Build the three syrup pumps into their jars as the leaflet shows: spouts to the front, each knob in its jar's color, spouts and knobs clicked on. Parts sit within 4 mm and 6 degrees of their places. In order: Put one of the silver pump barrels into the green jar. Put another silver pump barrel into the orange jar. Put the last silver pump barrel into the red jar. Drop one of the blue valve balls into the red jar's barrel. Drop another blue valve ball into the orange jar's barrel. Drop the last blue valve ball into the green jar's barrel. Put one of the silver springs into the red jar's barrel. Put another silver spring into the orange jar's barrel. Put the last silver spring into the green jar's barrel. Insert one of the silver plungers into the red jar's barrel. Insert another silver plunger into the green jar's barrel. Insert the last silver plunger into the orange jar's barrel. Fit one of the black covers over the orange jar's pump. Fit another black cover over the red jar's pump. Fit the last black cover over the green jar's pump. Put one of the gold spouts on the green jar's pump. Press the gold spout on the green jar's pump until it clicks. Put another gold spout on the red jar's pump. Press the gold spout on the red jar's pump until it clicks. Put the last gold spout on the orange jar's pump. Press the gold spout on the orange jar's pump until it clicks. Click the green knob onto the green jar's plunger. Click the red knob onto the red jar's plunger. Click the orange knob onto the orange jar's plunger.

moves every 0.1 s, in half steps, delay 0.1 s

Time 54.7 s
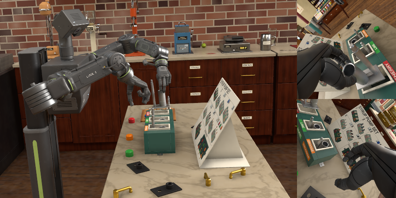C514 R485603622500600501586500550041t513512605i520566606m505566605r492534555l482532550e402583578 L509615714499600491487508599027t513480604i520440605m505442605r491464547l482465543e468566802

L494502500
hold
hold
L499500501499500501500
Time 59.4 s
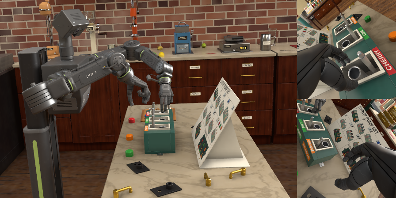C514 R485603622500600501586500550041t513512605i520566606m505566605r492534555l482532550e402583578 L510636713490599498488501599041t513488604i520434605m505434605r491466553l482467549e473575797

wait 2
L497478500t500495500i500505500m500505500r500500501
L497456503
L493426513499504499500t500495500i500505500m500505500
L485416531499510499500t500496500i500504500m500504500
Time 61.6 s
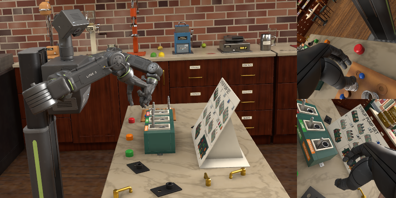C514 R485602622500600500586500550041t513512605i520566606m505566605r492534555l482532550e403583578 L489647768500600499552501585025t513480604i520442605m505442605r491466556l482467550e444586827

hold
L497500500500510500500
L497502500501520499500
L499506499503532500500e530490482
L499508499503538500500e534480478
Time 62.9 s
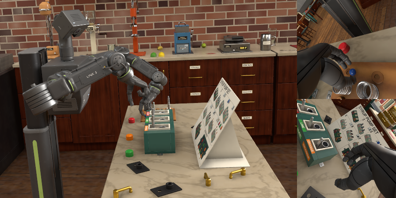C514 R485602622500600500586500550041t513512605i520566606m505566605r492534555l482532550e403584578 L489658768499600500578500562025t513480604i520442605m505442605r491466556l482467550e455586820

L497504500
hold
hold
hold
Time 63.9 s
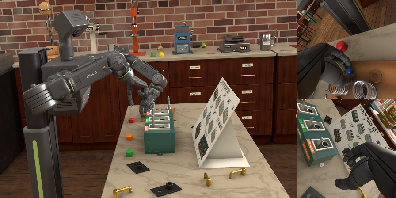C514 R485602622500600501586500550041t513512605i520566606m505566605r492534555l482532550e403584578 L489660768500600500578500562016t513475604i520446605m505447604r491466556l482467550e455587820

Lt500497500i500504500m500503501
Lt500501500i500505500m500504501
Li500499500
Lt500495499i499501499m500500499r500500499l500500499
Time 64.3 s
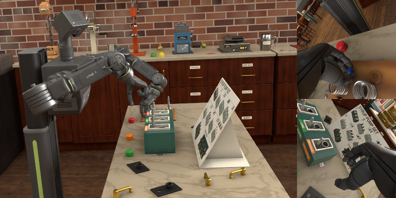C514 R485602622500600501586500550041t513512605i520566606m505566605r492534555l482532550e403584578 L489660768500600500578500562011t513474605i520450606m505450605r491466556l482467550e455586820

Lt501489497i499502498m500501498r500500498l501500498
Lt501488497i499504498r500500497
Lt501491498m500503499l501500498
Lt501493498i499505499r500500498l501500498
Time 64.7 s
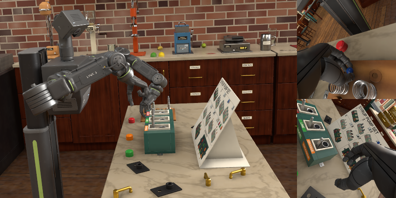C514 R485603622500600500586500550041t513512605i520566606m505566605r492534555l482532550e403584578 L489660768500600500578500562010t513472604i520449605m505450604r491466554l482467549e455587820

Lr500500498
Lr500500498l500500498
hold
Lt500492498r500500498l500500498
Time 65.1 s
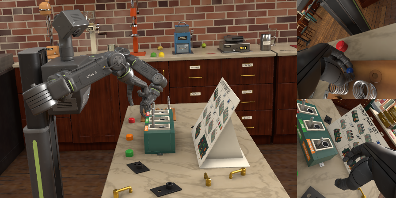C514 R485602622500600500586500550041t513512605i520566606m505566605r492534555l482532550e403584578 L489660768500600500578500562010t513472604i520450605m505451605r492466551l482467546e455587820

hold
Lr500499498l500499498
hold
L500502500
Lr500499498l500499499
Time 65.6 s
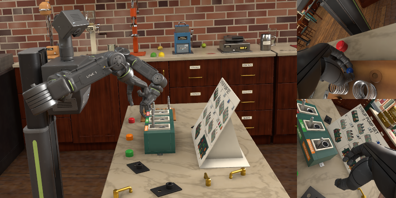C514 R485602622500600500586500550041t513512605i520566606m505566605r492534555l482532550e403584578 L489660768500600500578500562010t513472604i520450605m505450605r492466549l482466544e455586820

hold
hold
L499482501
L499458501
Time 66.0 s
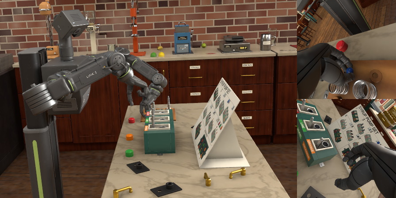C514 R485602622500600500586500550041t513512605i520566606m505566605r492534555l482532550e403584578 L489660768500600500578500562010t513472604i520450605m505451605r492465547l482465543e455587820

L500424494501496499500e486468508
L503404483501490499500e490458504
L515408455500472500500e503460494
Re503498500 L527426424499452501500e516468485
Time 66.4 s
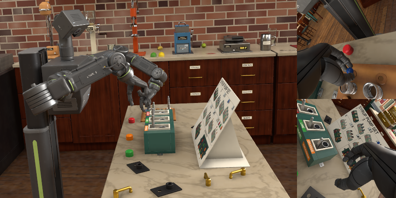C514 R485602622500600500586500550041t513512605i520566606m505566605r492534555l482532550e403583578 L489650767500600501577499564010t512472604i520450605m505450605r492465547l482465543e453583821

L537446400499436501500e524474476
L543456389499428499500e529476472
L542460385499426499500e530472468
L542462385499426499500e532468464
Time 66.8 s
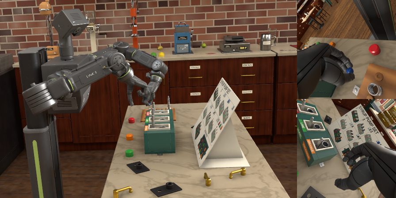C514 R485603622500600500586500550041t513512605i520566606m505566605r492534555l482532550e403583578 L495640753500600501554499584010t512472604i520450605m505450605r492465547l482465543e457577818

L540464383499426499500e535460455
L543462383497426497500e536448446
L543462383497426497500e535432433
L542468388497426497500e534424420
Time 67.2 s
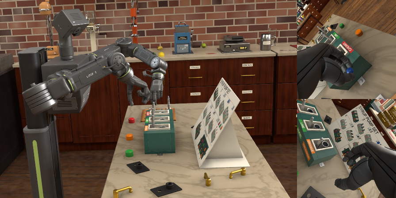C514 R485602622500600500586500550041t513512605i520566606m505566605r492534555l482532550e403583578 L502634734500600502514498599010t512472604i520450605m505450605r492465547l482465543e462571810

L537490400497434497500
L530516419497446497500e533456421
L519538448497466497500e528486445
L509544475497482497500e522510471
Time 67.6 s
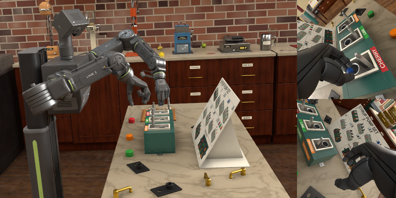C514 R485603622500600500586500550041t513512605i520566606m505566605r492534555l482532550e403583578 L508631716499600502476498597010t512472604i520450605m505450605r492465547l482465543e468560797

L502534493
hold
Lt502492498r500499500
hold
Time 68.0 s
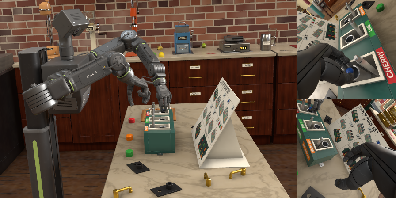C514 R485603622500600500586500550041t513512605i520566606m505566605r492534555l482532550e403583578 L510637713500600501469499595010t512472604i520450605m505450605r492465547l482465543e471561793

hold
hold
Lt500496499i500502499m500502499
Lt499500500i500501500m500500501
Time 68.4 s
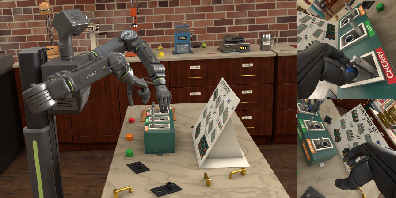C514 R485603622500600501586500550041t513512605i520566606m505566605r492534555l482532550e403583578 L510637713500600501469499595010t513472604i520450605m505450605r492464547l482465543e471561793

Lt500501500i500499500m500499500
Lt500502500i500498500m500498500
Lt500502500i500497500m500497500
Lt500503500i500497500m500497500
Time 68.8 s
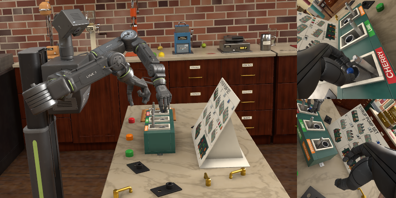C514 R485603622500600501586500550041t513512605i520566606m505566605r492534555l482532550e403583578 L510637713501600501469500595013t513474605i520448605m505449605r492464547l482465543e471561793

Lt500503500i500496500m500496500r500500501l500500501
Lr500500503l501502502
Lm500497500r500501503l500501504
Lr500502505l500501503
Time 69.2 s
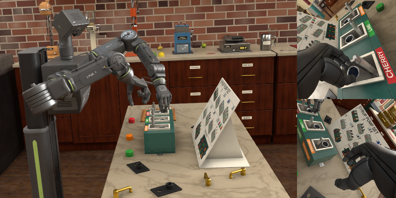C514 R485603622500600501586500550041t513512605i520566606m505566605r492534555l482532550e403583578 L510637713501600501469500595020t513477605i520444605m505445605r492464548l482466544e471561793

hold
Lr500500503l500500501
Lr500500502l500500501
hold
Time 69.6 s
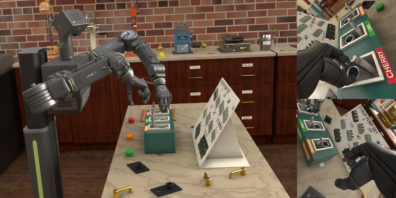C514 R485603622500600501586500550041t513512605i520566606m505566605r492534555l482532550e403583578 L510637713501600501469500595021t513477605i520444605m505443605r492466553l482467547e471561793

Lr500500501l500500501
Lr500500501l501500502
hold
L497496503t500502500i500498500m500499500
L497480506500502500500
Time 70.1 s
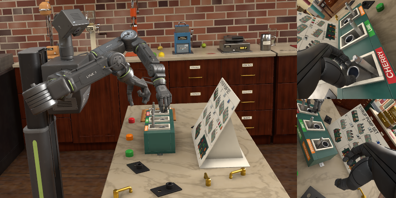C514 R485603622500600501586500550041t513512605i520566606m505566605r492534555l482532550e403583578 L510637713501600501469500595022t513478605i520444605m505443605r492466555l482467549e471561793

L498464513500508500500m500499500
L496464542500526500500
L494478575499546501500
L494498603499562501500e475580577
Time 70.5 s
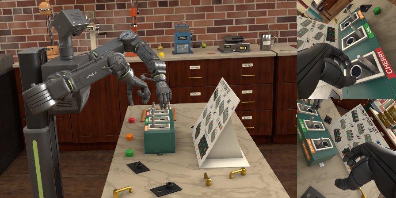C514 R485603622500600501586500550041t513512605i520566606m505566605r492534555l482532550e403583578 L509632718501600501480499598025t512479605i520442605m505442605r492466555l482467549e468565800

L494512617499570501500e475578566
L494522620499574501500e478564549
L494524620499574501500e484554535
L494526620499574501500e488540522
